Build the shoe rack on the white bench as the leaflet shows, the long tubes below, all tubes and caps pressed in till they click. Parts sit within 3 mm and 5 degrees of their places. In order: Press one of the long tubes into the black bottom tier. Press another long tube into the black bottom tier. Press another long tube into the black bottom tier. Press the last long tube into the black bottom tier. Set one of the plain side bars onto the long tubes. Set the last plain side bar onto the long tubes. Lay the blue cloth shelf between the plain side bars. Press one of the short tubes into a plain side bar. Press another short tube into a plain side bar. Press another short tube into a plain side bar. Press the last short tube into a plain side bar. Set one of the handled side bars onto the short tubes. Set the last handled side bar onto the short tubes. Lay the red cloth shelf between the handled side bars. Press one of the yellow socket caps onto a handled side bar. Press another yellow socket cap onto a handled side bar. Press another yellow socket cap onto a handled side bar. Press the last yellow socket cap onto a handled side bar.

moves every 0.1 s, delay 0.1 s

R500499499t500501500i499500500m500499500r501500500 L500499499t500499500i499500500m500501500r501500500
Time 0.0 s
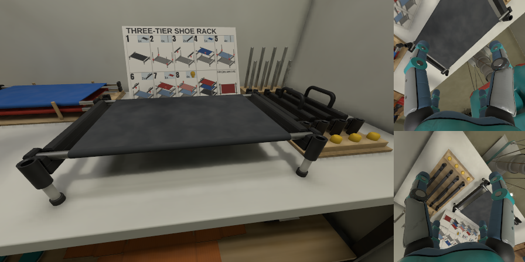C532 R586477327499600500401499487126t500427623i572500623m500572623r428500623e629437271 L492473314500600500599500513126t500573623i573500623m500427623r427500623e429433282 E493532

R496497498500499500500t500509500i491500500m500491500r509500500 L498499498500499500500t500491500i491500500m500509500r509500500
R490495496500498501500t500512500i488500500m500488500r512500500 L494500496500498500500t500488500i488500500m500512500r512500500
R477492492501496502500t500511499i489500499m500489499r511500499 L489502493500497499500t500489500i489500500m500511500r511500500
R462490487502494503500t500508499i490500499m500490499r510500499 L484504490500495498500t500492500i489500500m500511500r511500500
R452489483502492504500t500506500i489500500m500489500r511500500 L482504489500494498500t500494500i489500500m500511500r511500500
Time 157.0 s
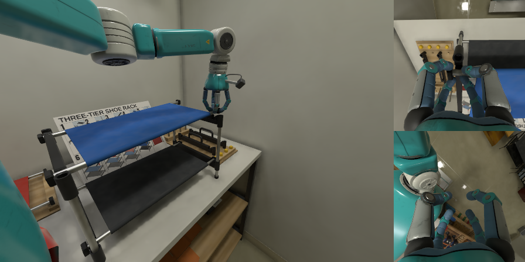C523 R532436148514598487432500427040t500473623i527500623m500527623r473500623e590409166 L518537384497599510503510401021t500517618i524500622m500482622r490500621e454488347 E543523

Lt500521497r489500499
Lt500509501r489500498
Lt500498503r485500500
Lt500493504r489500502
hold
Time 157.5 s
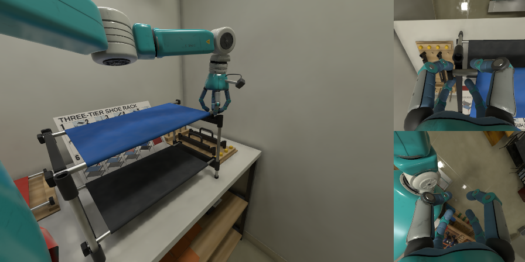C523 R532436148514598487432500427040t500473623i527500623m500527623r473500623e590409166 L518537384497600509502509400035t500531619i524500622m500482622r472500620e455488347 E543523

hold
hold
hold
L500501500500499500500
L500504501499499501500
L500505501
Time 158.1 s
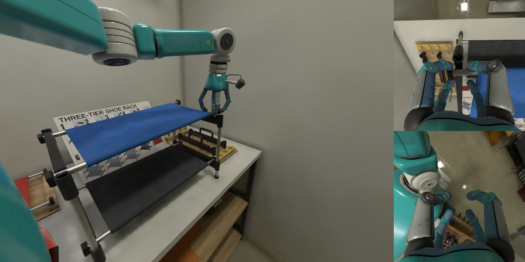C523 R532436148514598487432500427040t500473623i527500623m500527623r473500623e590409166 L518537384496600509502509400032t500528620i524500622m500482622r470500621e455488347 E543523

L500505500499499501500
L499506500499499502500
L500506499499499501500
L500505499499499501500
L499504499
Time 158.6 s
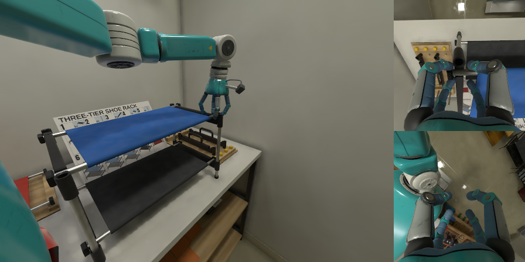C523 R532436148514598487432500427040t500473623i527500623m500527623r473500623e590409166 L518541385494600506503506400032t500528620i524500622m500482622r470500621e457490346 E543523

L499503499500499501500
hold
hold
L499501499500499500500t500499500i455500459m500542457
Li474500486m500525485
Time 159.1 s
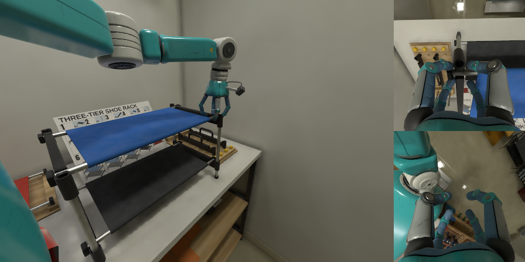C523 R532436148514598487432500427040t500473623i527500623m500527623r473500623e590409166 L518542385493600505503506400032t500528620i524500622m500482622r470500621e458490346 E543523

Lt500501500i500500501m500500501
Lt500503500i502500500m500499500r498500500
Lt500504500i503500500m500497500r497500500
L498501499500500500500t500501500r499500500
Lt500498500r501500500
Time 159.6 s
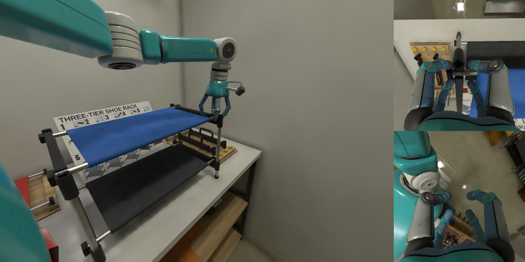C523 R532436148514598487432500427040t500473623i527500623m500527623r473500623e590409166 L518542385493600505503506400038t500530620i526500622m500479622r468500621e458490346 E543523

Lt500498500r502500500
L499499499m500501500
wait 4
Lm500502499
hold
hold
Lt500503501i505500501m500496500r497500501
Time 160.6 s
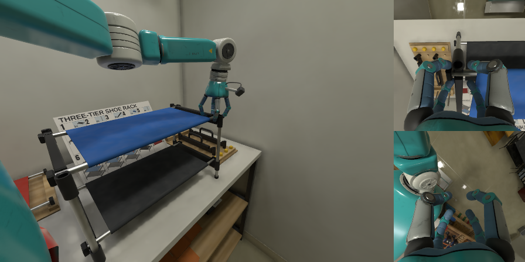C523 R532436148514598487432500427040t500473623i527500623m500527623r473500623e590409166 L518543385493600505503506400037t500529620i527500622m500478622r470500621e458490346 E543523

Lt500505502i508500501m500486501r496500501
Lt500506502i508500501m500483501r495500501
Lm500488500r495500501
Lt500503501m500495500r495500501
Lr495500501
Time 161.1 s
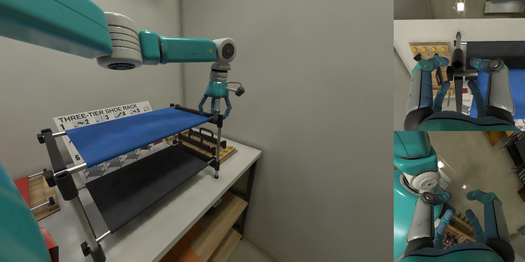C523 R532436148514598487432500427040t500473623i527500623m500527623r473500623e590409166 L518543385493600505503506400058t500535623i535500623m500463623r466500622e458490346 E543523

Lr495500501
Lr495500501
hold
Lr496500501
hold
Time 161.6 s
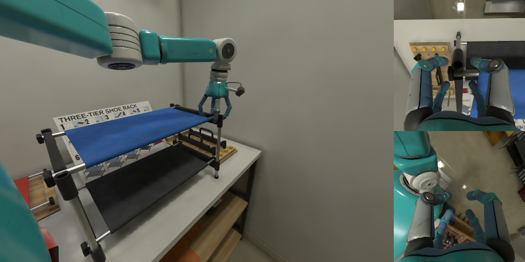C523 R532436148514598487432500427040t500473623i527500623m500527623r473500623e590409166 L518543385493600505503506400059t500536623i536500623m500463623r463500623e458490346 E543523

L499496500
L499490500
L499482499r498500500
L500473499r502500499
L494470501
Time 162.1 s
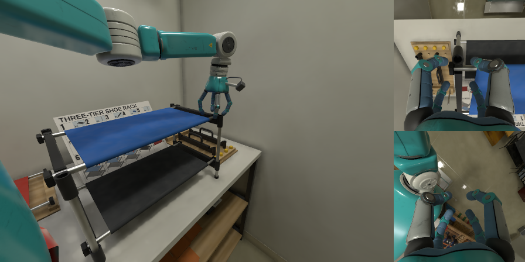C523 R532436148514598487432500427040t500473623i527500623m500527623r473500623e590409166 L518538385493600505503506400059t500536623i536500623m500463623r461500624e458488347 E543523

L480474503501500501500
L464481506501500502500r502500500
L453487508501500502500r501500500
L448491508502500503500
L447493509502500503500
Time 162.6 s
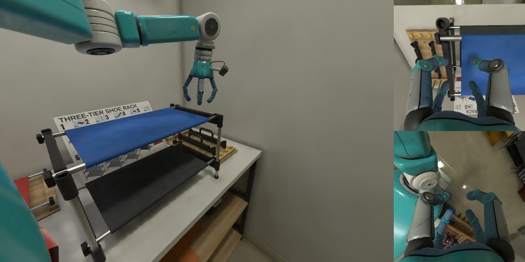C523 R532436148514598487432500427040t500473623i527500623m500527623r473500623e590409166 L498527388490599508503508400059t500536623i536500623m500463623r463500623e441481348 E543523

L448494509502500503500
L447496509502500503500
L447497509502500503500e462494492
L447497509502500503500
L448498509502500503500
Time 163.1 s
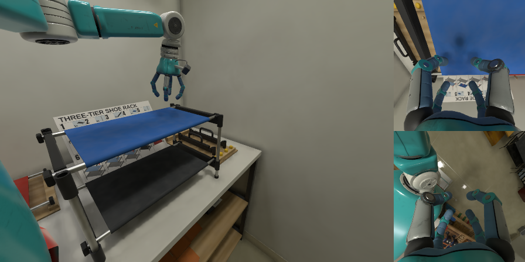C523 R532435148514598487432500427040t500473623i527500623m500527623r473500623e590409166 L469525393485598512502512401059t500536623i536500623m500463623r463500623e419477344 E543523

L447498509502500503500
L447499509502500503500
L448499509502500502500
L451499508502499502500
L459499507502499502500
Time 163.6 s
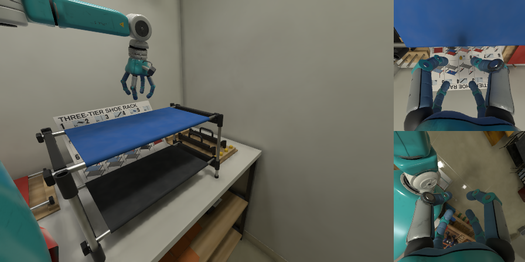C523 R532435148514598487432500427040t500473623i527500623m500527623r473500623e590409167 L441525399480597516502516401059t500536623i536500623m500463623r463500623e403469336 E543523

L471499505501500502500
L485499502
hold
hold
hold
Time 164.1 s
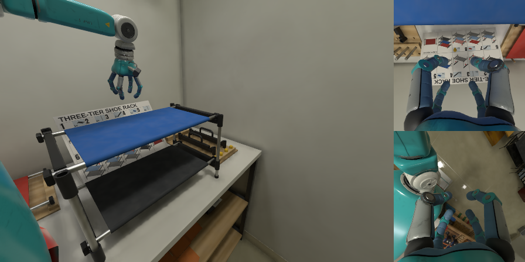C523 R532435148514598487432500427040t500473623i527500623m500527623r473500623e590409167 L433525400479596516502517402059t500536623i536500623m500463623r463500623e400467334 E543523

hold
L500499500
hold
L501499500
hold
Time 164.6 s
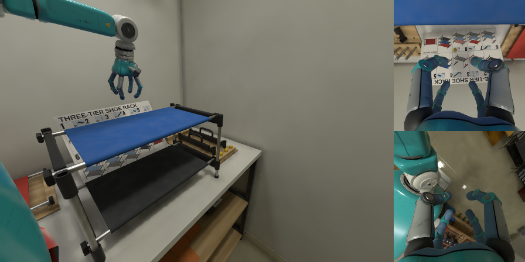C523 R532435148514598487432500427040t500473623i527500623m500527623r473500623e590409167 L433525400479596516502517402059t500536623i536500623m500463623r463500623e400468334 E543523

hold
hold
R500495499e501495499 L499495500e499497500
R500488500e501488497 L499487500e499491500
R499481500e500482497 L500480499e499485500
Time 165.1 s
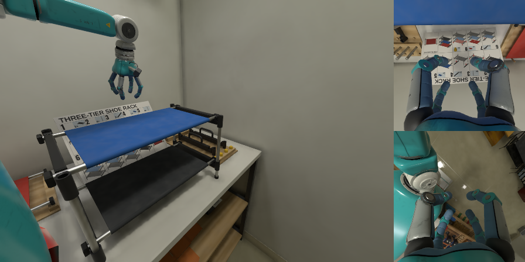C523 R532435148514598487432500427040t500473623i527500623m500527623r473500623e590410166 L433525400479596516502517402059t500536623i536500623m500463623r463500623e400469334 E543523

R499476499e499479498 L500476499e500482500
R500474499e499478499 L500474499e500481500
R500476499e500479499 L500476500e500481500
R500481500e501480498 L500481500e500482500
R500489500e502486498 L499490500e500487500
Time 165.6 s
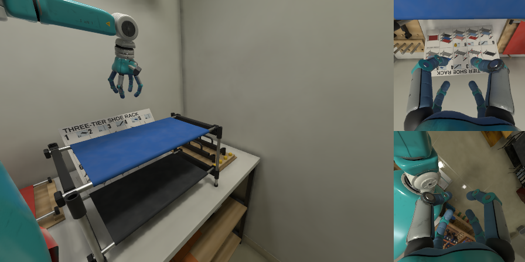C523 R532434148514598487432500427040t500473623i527500623m500527623r473500623e590410166 L433524400479596516502517402059t500536623i536500623m500463623r463500623e400470334 E543523

hold
L500499499
hold
hold
hold
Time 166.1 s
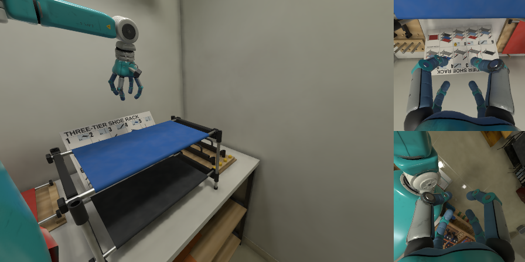C523 R532436148514598487432500427040t500473623i527500623m500527623r473500623e591409165 L433525400479596516502517402059t500536623i536500623m500463623r463500623e400470334 E543523

B503500500
B509500500
B517500500
B526500500
B535500500
